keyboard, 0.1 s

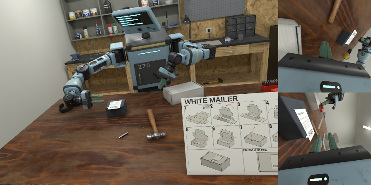R -311 492 1218, 100 6 -7, 6 -100 -1, 24. L 63 502 1304, -56 82 -14, -80 -58 -18, 0. Base. Camera 633, -6 37 93, 99 15 0

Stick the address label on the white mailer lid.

R> a2 f13 s4
